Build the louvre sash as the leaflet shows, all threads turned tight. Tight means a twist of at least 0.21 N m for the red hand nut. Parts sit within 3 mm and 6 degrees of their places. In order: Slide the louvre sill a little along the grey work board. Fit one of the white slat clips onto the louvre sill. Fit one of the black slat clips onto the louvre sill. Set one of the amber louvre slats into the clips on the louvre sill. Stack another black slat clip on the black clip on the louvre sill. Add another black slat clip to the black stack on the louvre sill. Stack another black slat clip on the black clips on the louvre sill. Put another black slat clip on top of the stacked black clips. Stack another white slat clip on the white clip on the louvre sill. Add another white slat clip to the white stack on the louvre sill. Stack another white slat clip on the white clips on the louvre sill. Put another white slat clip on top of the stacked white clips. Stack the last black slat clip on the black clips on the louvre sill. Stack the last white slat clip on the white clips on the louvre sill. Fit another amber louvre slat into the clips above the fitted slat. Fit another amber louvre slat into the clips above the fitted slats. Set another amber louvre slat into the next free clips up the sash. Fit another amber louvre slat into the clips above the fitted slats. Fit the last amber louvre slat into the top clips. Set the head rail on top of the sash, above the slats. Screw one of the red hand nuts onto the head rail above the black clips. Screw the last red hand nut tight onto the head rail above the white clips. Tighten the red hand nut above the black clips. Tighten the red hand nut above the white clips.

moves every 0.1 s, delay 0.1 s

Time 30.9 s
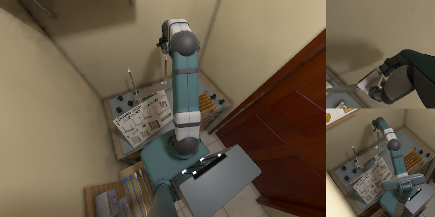C559 R503625454524596511456501590028t515526624i523568625m506568625e515552338

R501513500
R500513500
R500513500
R500515501
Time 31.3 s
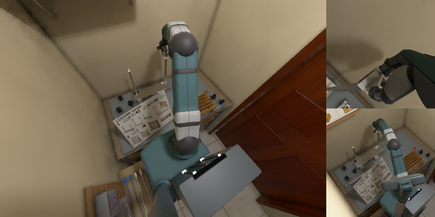C559 R503631454525596510456502590028t515526624i523568625m506568625e515554340

R501517500
R501521500501499499500
R501524499501498499500
R500527500502497498500
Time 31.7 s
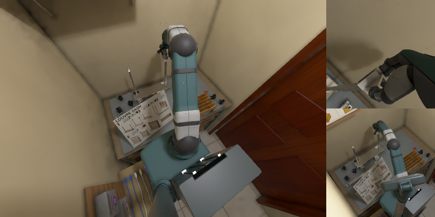C559 R503638454525596510456502590028t515526624i523568625m506568625e515556342

R499530499503495496500
R499533499504494496500t499512497i500494498m499495499
R500537499503496497500
R500542500502498498500
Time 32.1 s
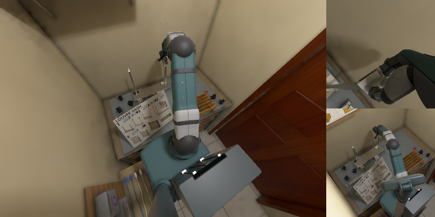C559 R503650454528595516450501587028t515526624i524568625m506568625e515559344

R500547500
R500550500
R500551500500500500500
R500550500
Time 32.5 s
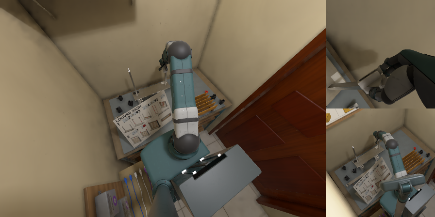C559 R503668454529594518449500586028t515526624i524568625m506568625e514567350

R500550500
R500550500
R500549500
R500547500
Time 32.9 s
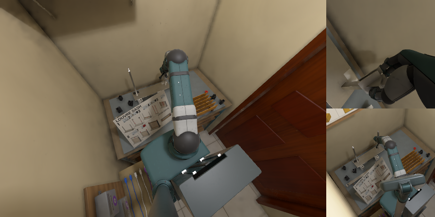C559 R504689454529594517449500586028t515526624i524568625m506568625e513579357

R500543500
R499533500
R499523501
R500515500
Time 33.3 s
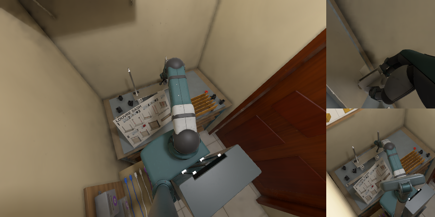C559 R504706454529594517449500586028t515526624i524568625m506569625e513592361

R500512500t500508498i499495499m500496498
R500508500t500503500i500498500m500498500
R500505500t500499500i500501500m500501500
Rt500497500i500504500m500504500
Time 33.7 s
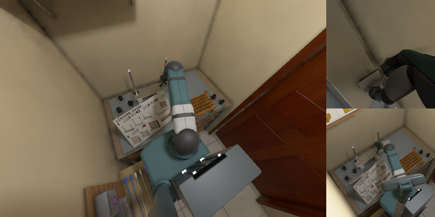C559 R503711454529594518449500586028t514525624i524568625m506568625e513596363

Rt500495500i500505500m500505500
Rt501489500i500511500m500511500
Rt501491500i500507500m500508500
hold
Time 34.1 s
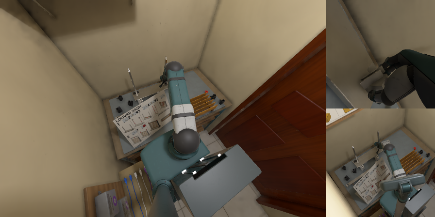C559 R503712454529594518449500586040t515520624i524575625m506575625e513597363

Rt500498500
R497492499
R493479496500499500500m501500500
R486473490498501502500i500501500
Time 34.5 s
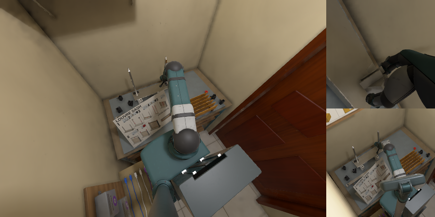C559 R503711454529594518449500586050t515514624i524579625m506580625e512596362

R478477483496504506500
R468486475494509511500
R460493467491514516500
R454497461489518518500
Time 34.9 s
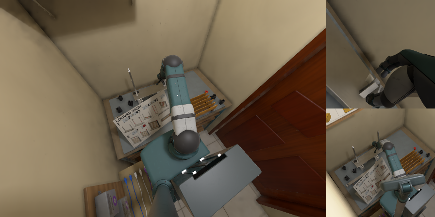C559 R494702447522597512454500589051t515514624i524579625m507580625e509585359

R451498459488519518500
R450498458487519517500
R450499457487519516500
R449499457487519514500
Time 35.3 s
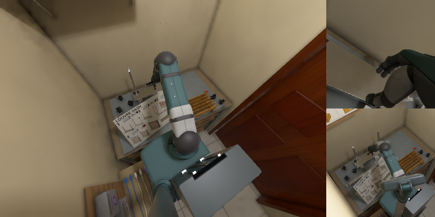C559 R474701430498600493477506597051t515514624i524580625m507580625e501578354

R449500457486519513500
R449499457486519512500
R449499456486519511500
R450499458487518509500
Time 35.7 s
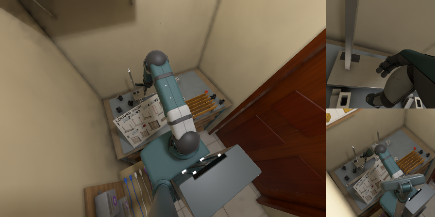C559 R450701409473593477504525597051t515514624i524580625m507580625e488573346

R454500460488517507500
R461500468490514505500
R471500476492511504500
R482500485495507502500
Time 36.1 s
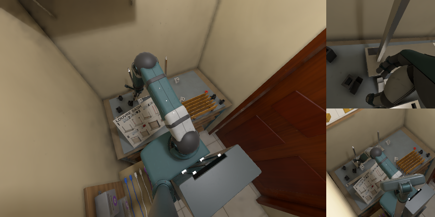C559 R434700396459587471521540589051t515514624i524580625m507580625e481572342

R492500493
hold
hold
R489506505498498498500
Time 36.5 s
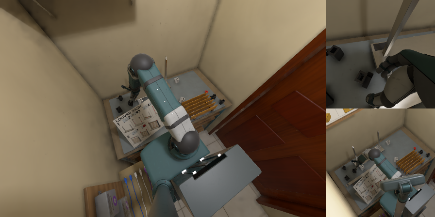C559 R430700392456584470525544586051t515514624i524580625m507580625e478572340

R479513510496495496500
R477519511496495496500
R482520508497496497500
R489519504498498498500
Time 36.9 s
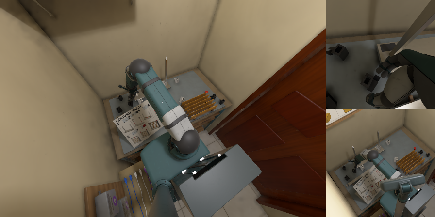C559 R424705394461585464523547585051t515514624i524580625m507580625e475580342

R493519501499498499500
R495519499500499500500
R496516499
R497509499
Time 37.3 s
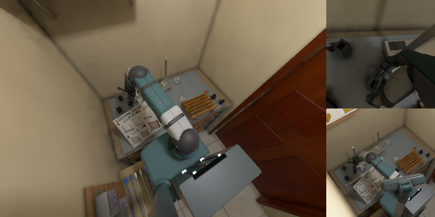C559 R420713395464585461522548585051t515514624i524580625m507580625e472589344

R499505499t500506500i500494500m500494500
R500502500t500512500i500488500m500488500
R500502500t500512500i500488500m500488500
Rt500503500i500496500m500499499
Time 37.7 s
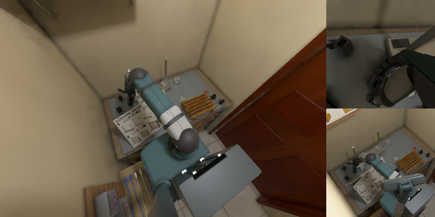C559 R419716395464585461522548585041t515519624i524574625m507574625e471591344

Rt500501500i499502500m499501499
Rt501506498i499501499m499499498
Rt501510498i499498499m500496499
R501497500t501511498i500494499m500493499
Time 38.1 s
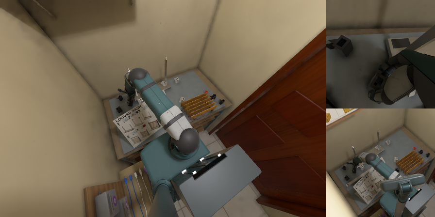C559 R419716395464585461522548585033t515523624i523571625m506571625e471592344

R503486500
R508472499500501500500i500493499m500493498
R521461497500503500500t500510498m500493498
R534455495500504500500
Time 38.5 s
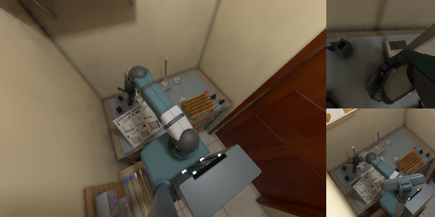C559 R420711395463585462522548585029t516526624i524570625m506570625e472586343

R543451494500506500500
R546448493500507500500
R547447492499507499500
R546448493499507499500
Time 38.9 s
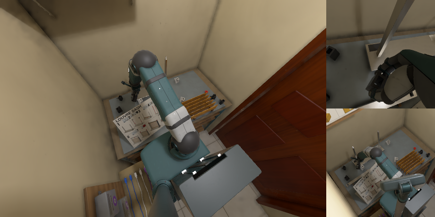C559 R436691393460585466529547583029t515525624i524569625m507569625e483566338

R546448493499507499500
R547448493499508500500
R548448492499508500500
R549449491499509500500
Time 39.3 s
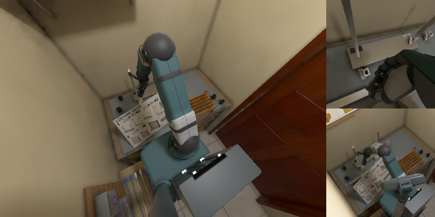C559 R455670390456585470537548579029t515525624i524569625m507569625e497548327

R549449491499509500500
R549450491499510500500
R549451490499510500500
R550451489499510500500
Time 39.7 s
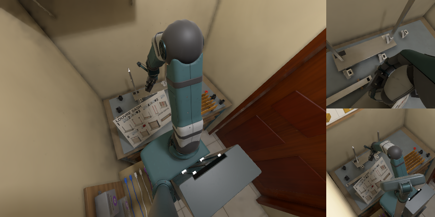C559 R474649386453585476548548574029t515525624i524569625m507569625e511535311

R550452489500510500500
R547455490500511500500
R539464492499509500500
R528474495499506500500
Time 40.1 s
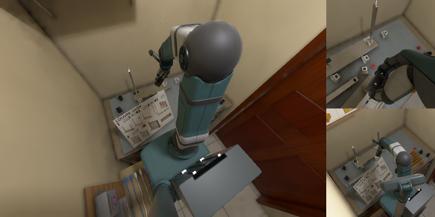C559 R493629382449585484559548566029t515525624i524569625m507569625e519530292

R516486498499503500500
hold
hold
R501500501500500500500
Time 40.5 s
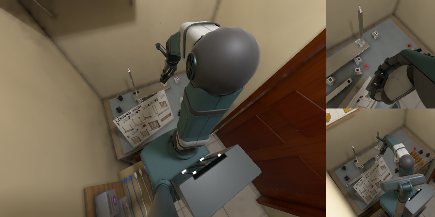C559 R501622380449585486563548561029t515525624i524569625m507569625e521529287

hold
hold
B500500502
Rt502511498m499493498 B499500509
B497500519
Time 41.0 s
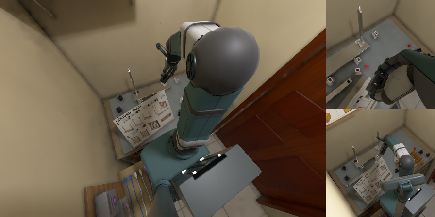C559 R501623380449585486563548561029t515525624i524569625m507569625e521529287

B495500530
R500499499 B494500540
B493500549
R499500500 B492500557
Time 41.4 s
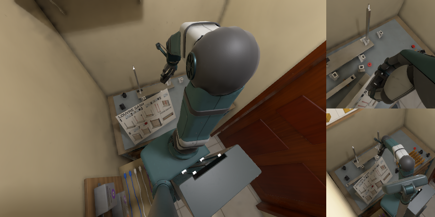C559 R501622380449585486563548561029t516525624i524569625m506569625e521529287

B491499564
B489499572
B488499577
R500499499t500511497 B488499582
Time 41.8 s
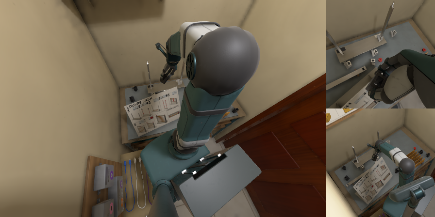C559 R501623380449585486563548561029t516525624i524569625m506569625e521529287

B488499585
R499500500 B487499588
B487499588
B487499588
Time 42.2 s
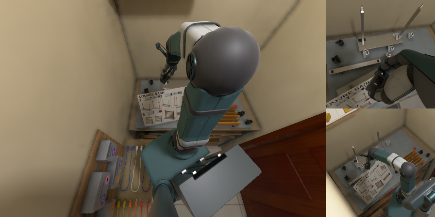C559 R500622380449585486563548561029t516525624i524569625m506569625e521529286

B487499586
B487499583
B488499579
B489499573
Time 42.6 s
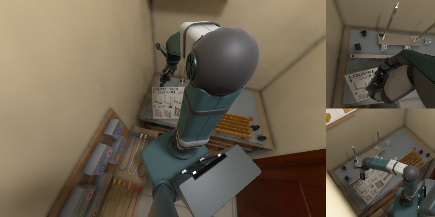C559 R500622380449585486563548561029t516525624i524569625m506569625e521529286

B490499566
B491499559
R501500500t499511498m500493498 B492499551
B494500541
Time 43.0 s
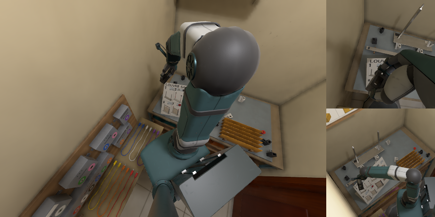C559 R500622380449585486563548561029t516525624i524569625m506569625e521529287

B495500530
R500500501 B497500520
B498500511
R501500501 B496500500
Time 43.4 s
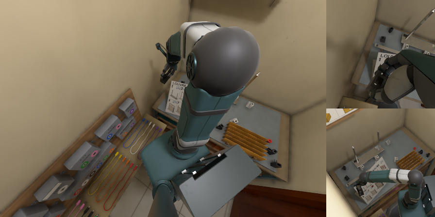C559 R501622380449585486563548562029t515525624i524569625m506569625e521529287

B487500487
B475500473
R502498497 B463501462
R502498497 B452502452
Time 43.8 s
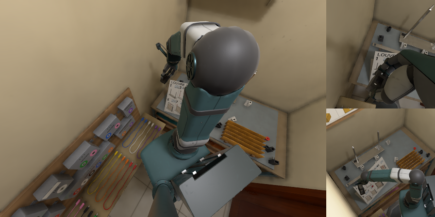C559 R501623380449585486563548561029t515525624i524569625m506569625e522529286

B443503444
R501500499 B437503438
B434504434
B432504431
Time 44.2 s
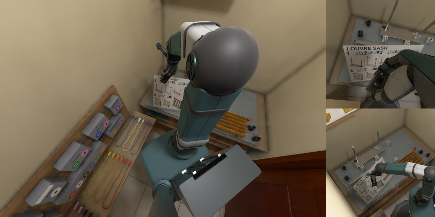C559 R501623380449585486563548561029t515525624i524569625m506569625e521529286

B434504433
B438503437
B445503444
B453502452
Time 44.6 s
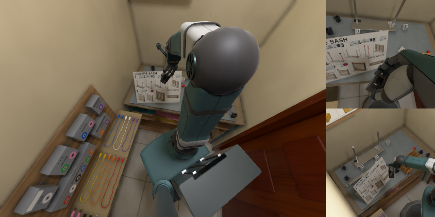C559 R501622381449585486563548561029t515525624i524569625m506569625e521529287

B463502463
R499500501 B475501475
B489501488
R498501502 B502500493
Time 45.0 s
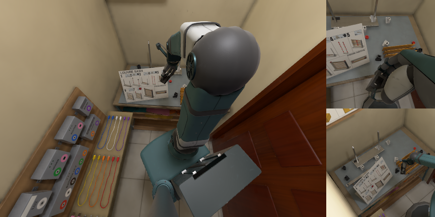C559 R501622381449585487563548562029t515525624i524569625m506569625e521529287

Rt502511497i499495499 B513500484
B522500468
R501500501 B531499453
B540498440
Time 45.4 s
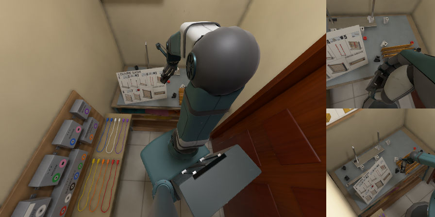C559 R501622381449585486563548562029t516525624i524569625m506569625e521529287

R500500502 B547497432
B553497426
R501500501 B556496422
R502500500 B559495418
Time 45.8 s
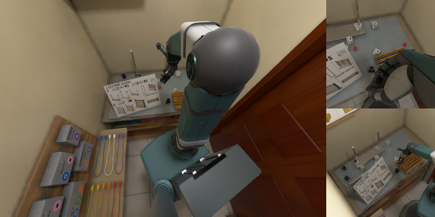C559 R501622381449585486563548561029t516525624i524569625m506569625e521529287

B558495418
B557495422
Rt499511498m500493497 B553496428
B548497437
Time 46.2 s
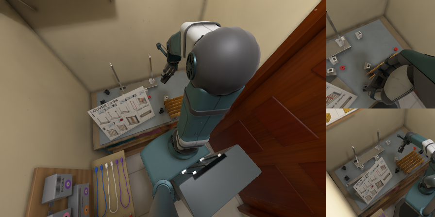C559 R501623380449585486563548561029t516525624i524569625m506569625e522529286

B540497447
R500499499 B532498457
B522498470
B512499485
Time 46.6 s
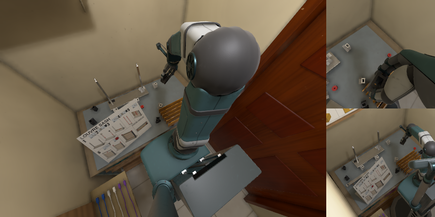C559 R501623380449585486563548561029t515525624i524569625m507568625e522529286

R500499498
hold
hold
hold
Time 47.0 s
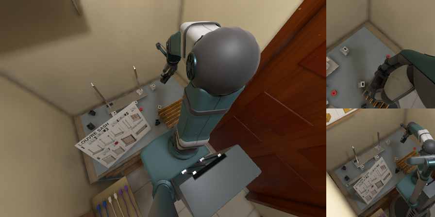C559 R501622380449585486563548561029t515525624i524569625m507568625e521529287

hold
R491499500501497500500 B500500500
R480498500501492499500
R464499502502485499500
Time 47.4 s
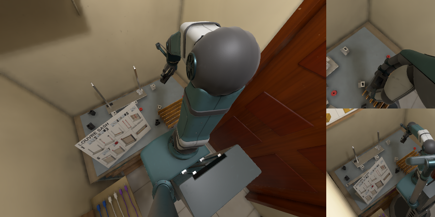C559 R499622380449585485561547564029t515525624i524569625m507568625e521529287

R449502503503480499500
R438503502504477499500
R431503501504475499500
R428503501504475499500t501512497
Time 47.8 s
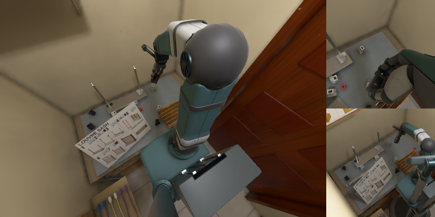C559 R482623381456587477544544578029t515525624i524568625m507568625e518529291

R427504501505476499500
R427504501505477500500
R427503500505478500500
R427502500505478500500
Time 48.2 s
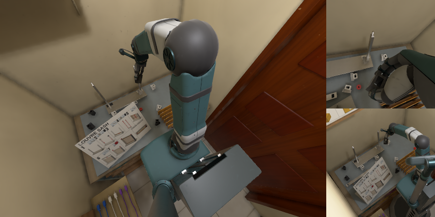C559 R454624382467589469516538591029t515525624i524569625m507569625e510532300

R428502500506479500500
R428501499506480500500
R428501499505481500500
R428500499505481500500
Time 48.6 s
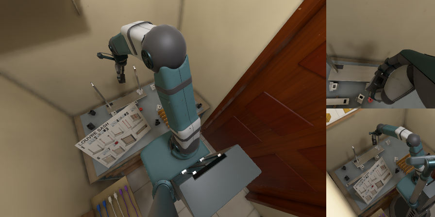C559 R422625382479592467484530594029t515525624i524569625m507569625e494540311

R428498499505482500500
R429495499505483500500
R431492499505483500500
R438492500504485499500
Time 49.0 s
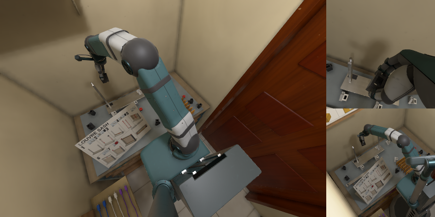C559 R398624382488594468464526590029t515525624i524569625m507569625e482548316

R448494500504488499500
R465502499503492500500
R482508499
R493507499
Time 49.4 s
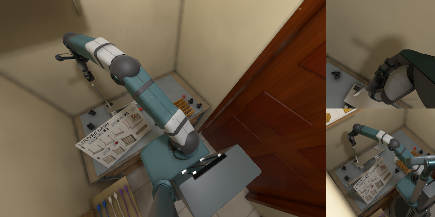C559 R377623383495596471449522583029t515525624i524569625m507569625e468563321

R498503499
hold
R500500500500500500500
hold
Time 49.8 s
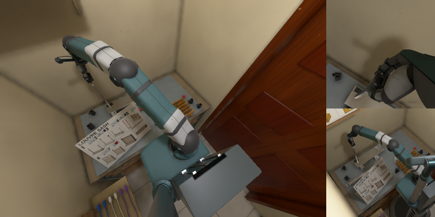C559 R375625382494596472448521583029t515525624i524569625m507569625e467564322

hold
R501504500500498499500
R502509499501496498500
R501512499t502511498
